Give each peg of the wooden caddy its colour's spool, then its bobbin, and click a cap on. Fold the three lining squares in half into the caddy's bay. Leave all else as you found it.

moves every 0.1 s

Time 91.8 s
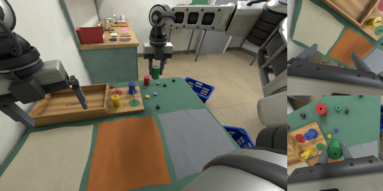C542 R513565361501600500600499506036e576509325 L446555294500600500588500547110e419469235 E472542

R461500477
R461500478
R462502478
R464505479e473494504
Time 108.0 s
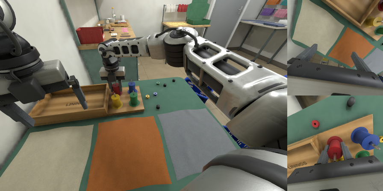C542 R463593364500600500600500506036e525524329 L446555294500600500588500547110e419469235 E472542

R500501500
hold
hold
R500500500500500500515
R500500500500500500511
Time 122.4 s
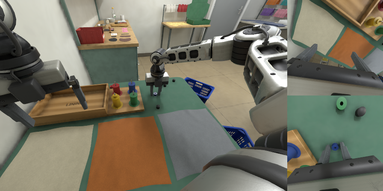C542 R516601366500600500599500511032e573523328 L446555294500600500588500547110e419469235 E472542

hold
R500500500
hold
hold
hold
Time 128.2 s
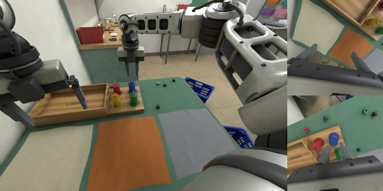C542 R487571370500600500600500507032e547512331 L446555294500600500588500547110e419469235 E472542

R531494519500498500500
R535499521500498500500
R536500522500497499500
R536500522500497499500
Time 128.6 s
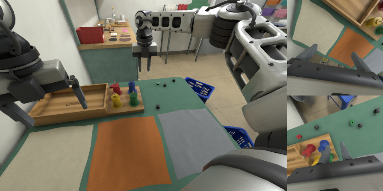C542 R502569379500600500599500511032e555512330 L446555294500600500588500547110e419469235 E472542

R536501522500497500500
R536502522500498500500
R533508520500498500500
R528516517
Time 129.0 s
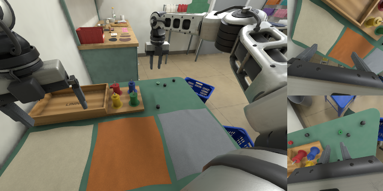C542 R517572388500600500599500515032e560515330 L446555294500600500588500547110e419469235 E472542

R522526513
R515533509
R508534505
R503529502
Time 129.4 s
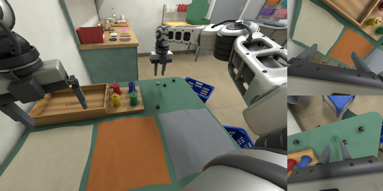C542 R523585391500600500599500515032e562521331 L446555294500600500588500547110e419469235 E472542

R500521500
R499513500
R500506500
hold
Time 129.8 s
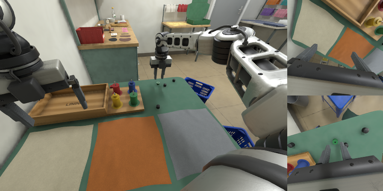C542 R523590391500600500599500515032e561524332 L446555294500600500588500547110e419469235 E472542

R500500500
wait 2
R500503500
R500507500
R500513500
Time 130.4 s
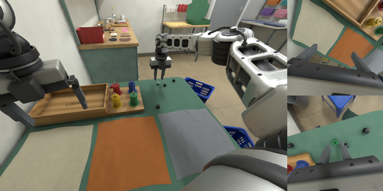C542 R522592392500600500599500515032e561525332 L446555294500600500588500547110e419469235 E472542

R499517500
R499517500
R500515500
R500511500
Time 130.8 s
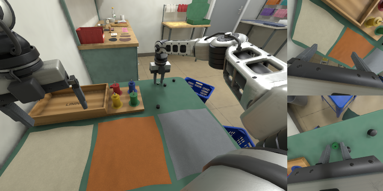C542 R522599391500600500599500515032e560528332 L446555294500600500588500547110e419469235 E472542

R500507500
R500503500
R500501500
hold
hold
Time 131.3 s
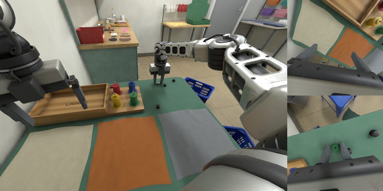C542 R522601391500600500599500515032e560529332 L446555294500600500588500547110e419469235 E472542

R500500500500500500468
hold
hold
hold
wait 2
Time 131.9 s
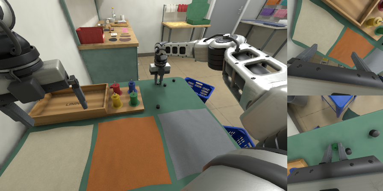C542 R522601391500600500599500515020e560529332 L446555294500600500588500547110e419469235 E472542

R500493500
R500485500
R500475500e502485499
R500467499
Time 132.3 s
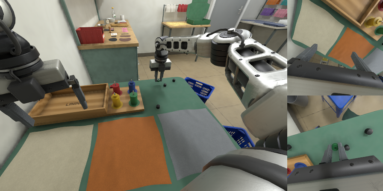C542 R522593391500600500599500515020e561526332 L446555294500600500588500547110e419469235 E472542

R500459499
R499456498
R495458493
R489463486
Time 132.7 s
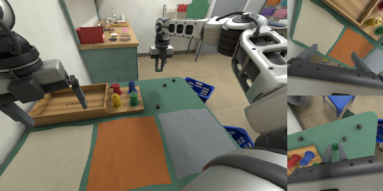C542 R521575389500600500599500515020e562517330 L446555294500600500588500547110e419469235 E472542

R482474477
R477486469499501500500
R473495465499502500500
R472498464500502500500
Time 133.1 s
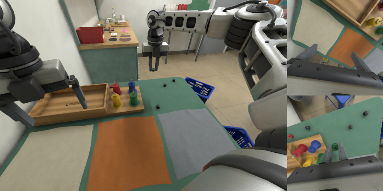C542 R511569376500600500599500513020e565513329 L446555294500600500588500547110e419469235 E472542

R472500463500502500500e500492498
R472500463499502500500e495491499
R472500463499502500500
R472501464500502500500
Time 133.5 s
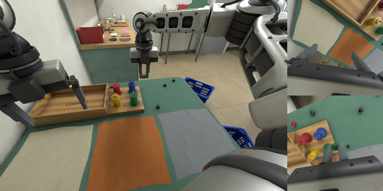C542 R499569360500600500600499510020e564509328 L446555294500600500588500547110e419469235 E472542

R472500464500503501500
R474501465
R480507474499501500500
R487513484499501500500
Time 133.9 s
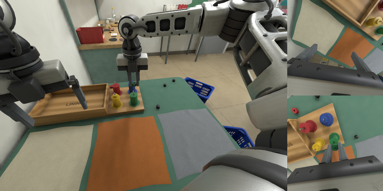C542 R489571347500600500600500507020e559508329 L446555294500600500588500547110e419469235 E472542

R494514493
R498511497
R500506499
hold
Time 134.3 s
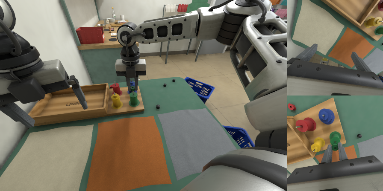C542 R488575346500600500600500506020e557510329 L446555294500600500588500547110e419469235 E472542

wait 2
R500501500
R500502500
R500503500
R500505500
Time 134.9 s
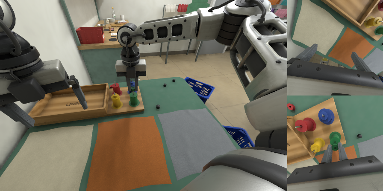C542 R488576346500600500600500506020e557510330 L446555294500600500588500547110e419469235 E472542

R500506500
R500506500
R500505500
R500506500
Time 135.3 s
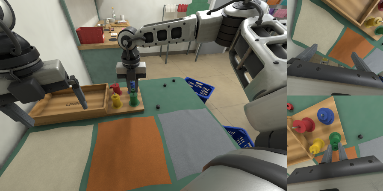C542 R488578346500600500600500506020e557511330 L446555294500600500588500547110e419469235 E472542

R500506500
R500506500
R500505500
R500505500
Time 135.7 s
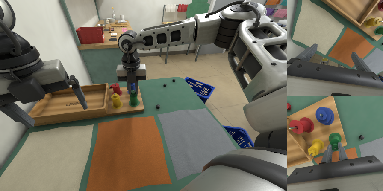C542 R488581346500600500600500506020e557512330 L446555294500600500588500547110e419469235 E472542

R500505500
R500504500
hold
R500501500
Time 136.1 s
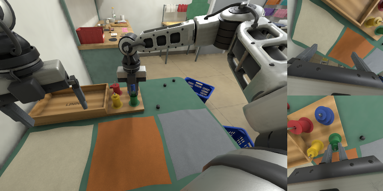C542 R488582346500600500600500506020e557513330 L446555294500600500588500547110e419469235 E472542

hold
hold
R500500500500500500514
R500500500500500500512
hold
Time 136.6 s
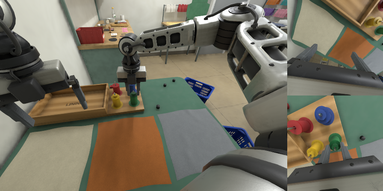C542 R488583346500600500600500506032e557513330 L446555294500600500588500547110e419469235 E472542

hold
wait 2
R500494500
R500487500
R499477501e499488497
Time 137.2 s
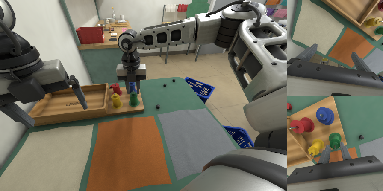C542 R488579346500600500600500506032e557512330 L446555294500600500588500547110e419469235 E472542

R498472503501500500500e498485496
R490476510503500500500
R481485518505500500500
R474493526507500500500
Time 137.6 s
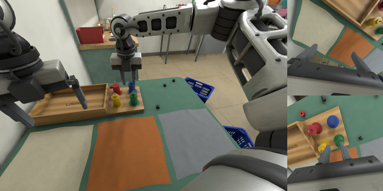C542 R484570350500600504600500506032e553507329 L446555294500600500588500547110e419469235 E472542

R471498529508500500500
R469500530509500501500
R469500531509500501500
R469500531509500501500
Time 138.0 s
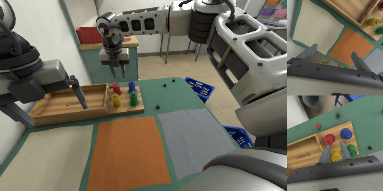C542 R469569364499599517600500506032e539508329 L446555294500600500588500547110e419469235 E472542

R469501531509500501500
R469501532510500501500
R470502531509500501500
R474511527507500501500
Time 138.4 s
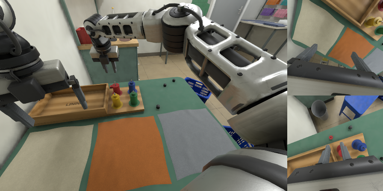C542 R456570377498596529600500506032e522513326 L446555294500600500588500547110e419469235 E472542

R479521523
R486532516502500500500
R492537509
R497535504
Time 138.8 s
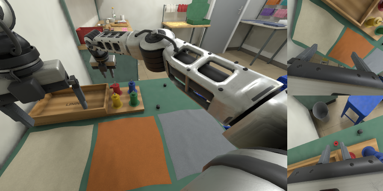C542 R451584383498595531600500506032e509524322 L446555294500600500588500547110e419469235 E472542

R500529502
R500521501
R500514500
R499507500
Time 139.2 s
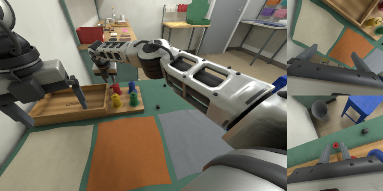C542 R451592383498595531600500506032e508530321 L446555294500600500588500547110e419469235 E472542

hold
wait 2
R500500500
R500502500
R500504500
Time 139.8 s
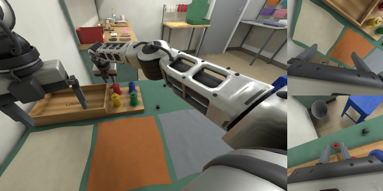C542 R451593383498595531600500506032e508530321 L446555294500600500588500547110e419469235 E472542

R500505500
R500506500
R500506500
R500506500
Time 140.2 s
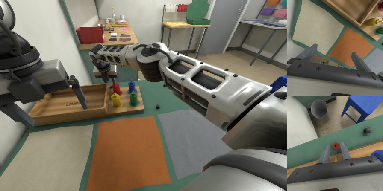C542 R451595383498595531600500506032e507532321 L446555294500600500588500547110e419469235 E472542

R500506500
R500506499
R500506499
R500506500
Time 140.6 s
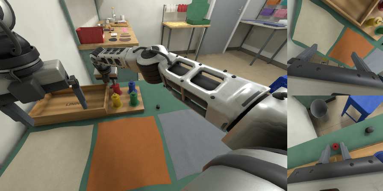C542 R451598383498595531600500506032e507533321 L446555294500600500588500547110e419469235 E472542

R500506500
R500505500
R500504500
R500503500
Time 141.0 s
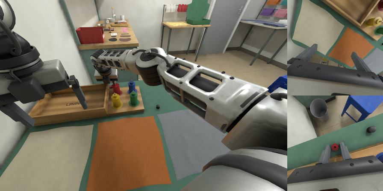C542 R451600383498595531600500506032e507535320 L446555294500600500588500547110e419469235 E472542

hold
hold
hold
R500500500500500500468
hold
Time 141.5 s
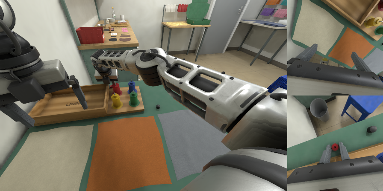C542 R451600383498595531600500506019e507535320 L446555294500600500588500547110e419469235 E472542

hold
hold
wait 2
R500494500
R500486500
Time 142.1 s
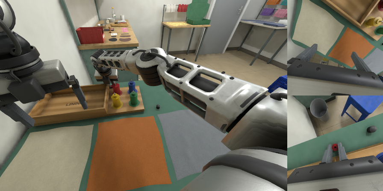C542 R451600383498595531600500506019e507534321 L446555294500600500588500547110e419469235 E472542

R500476500
R500468500
R500462500
R501459499
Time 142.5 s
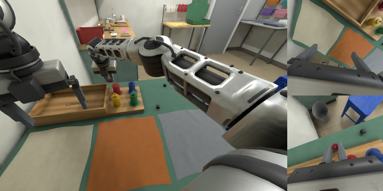C542 R451586383498595532600500506019e509527322 L446555294500600500588500547110e419469235 E472542

R503459496
R506462491
R512471482e529468508
R518481474e538470510
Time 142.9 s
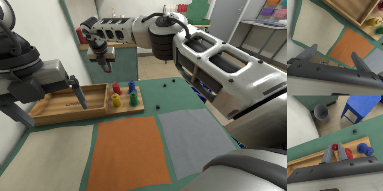C542 R453570379498595532600500506019e517515324 L446555294500600500588500547110e419469235 E472542

R523492469e540476509
R523500468
R517509475
R510514485
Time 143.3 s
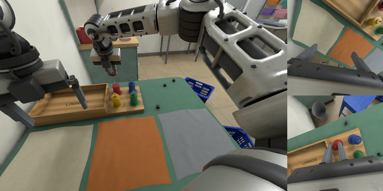C542 R462569366498595532600500506019e532507327 L446555294500600500588500547110e419469235 E472542

R504515494
R501512498
R500507500
hold
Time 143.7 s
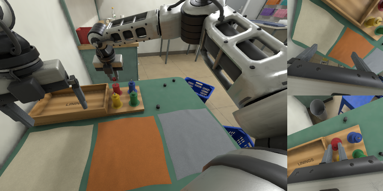C542 R463574365498595531600500506019e533508328 L446555294500600500588500547110e419469235 E472542

hold
R500500500
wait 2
R500500500
R500501500
R500503499
R500505499
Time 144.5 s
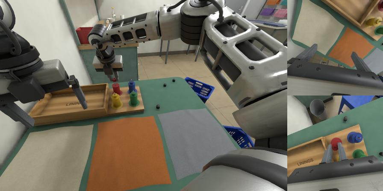C542 R463575364498595531600500506019e533509328 L446555294500600500588500547110e419469235 E472542

R500506500
R500506500
R499506500
R500506500
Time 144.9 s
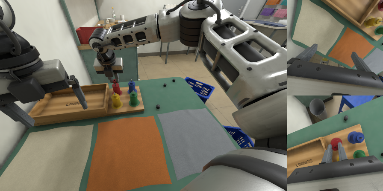C542 R463578365498595532600500506019e532510328 L446555294500600500588500547110e419469235 E472542

R500506500
R500506500
R500505500
R500505500
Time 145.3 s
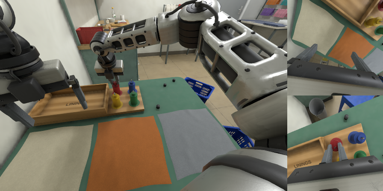C542 R463580365498595531600500506019e532511329 L446555294500600500588500547110e419469235 E472542

R500505500
R500504500
R500502500
hold
hold
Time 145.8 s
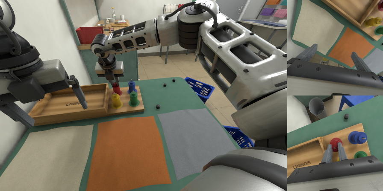C542 R463581365498595532600500506019e532512329 L446555294500600500588500547110e419469235 E472542

R500500500500500500515
R500500500500500500513
hold
hold
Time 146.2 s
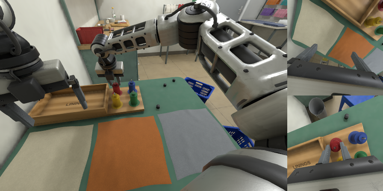C542 R463581365498595532600500506032e532512329 L446555294500600500588500547110e419469235 E472542

hold
hold
R500494500
R500486500
R500476500
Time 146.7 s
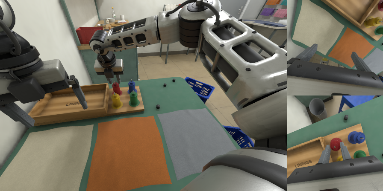C542 R463577365498595532600500506032e532510329 L446555294500600500588500547110e419469235 E472542

R504471498
R515476493497500500500
R527485489495500499500
R536494485493500499500
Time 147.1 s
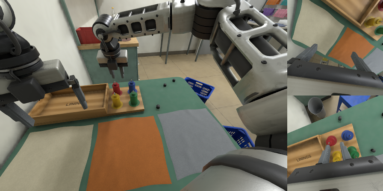C542 R471569361499596527600500506032e539505328 L446555294500600500588500547110e419469235 E472542

R540499483492500500500
R542501482491500500500e542497498
R543501481491500499503
R542501481492500499500
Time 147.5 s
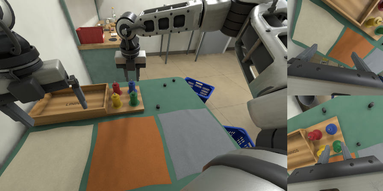C542 R489569353499599515600500506035e557504328 L446555294500600500588500547110e419469235 E472542

R542501482492500499496
R543501482491500499500
R542502482491500499500
R538508483493500499500
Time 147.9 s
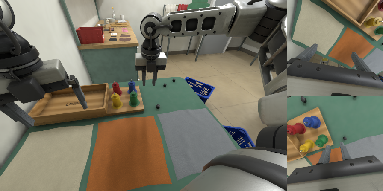C542 R507569346499600503600501506031e575507324 L446555294500600500588500547110e419469235 E472542

R534516485495500499500
R526527490
R517535494499500499503
R509536497e505509500
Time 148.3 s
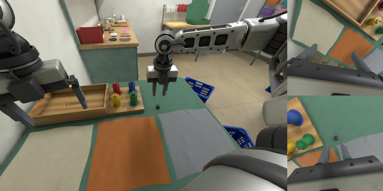C542 R517582342500600500600500507034e585514321 L446555294500600500588500547110e419469235 E472542

R503530499500500500496
R500522499
R500515499
R500507500
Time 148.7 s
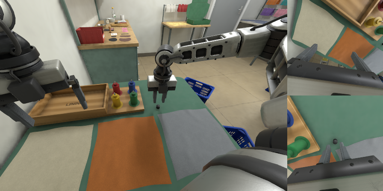C542 R518590341500600500600500507029e585517322 L446555294500600500588500547110e419469235 E472542

hold
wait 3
R500502500
R500506500
R500512500
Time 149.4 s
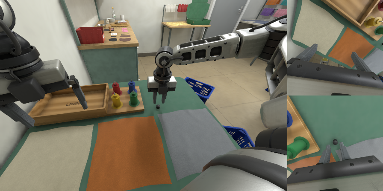C542 R518592341500600500600500507029e585517322 L446555294500600500588500547110e419469235 E472542

R500516501
R500517500
R500515500
R500511500
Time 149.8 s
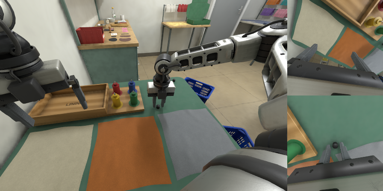C542 R518599341500600500600500507029e583520323 L446555294500600500588500547110e419469235 E472542

R500507500
hold
hold
hold
R500500500500500500471
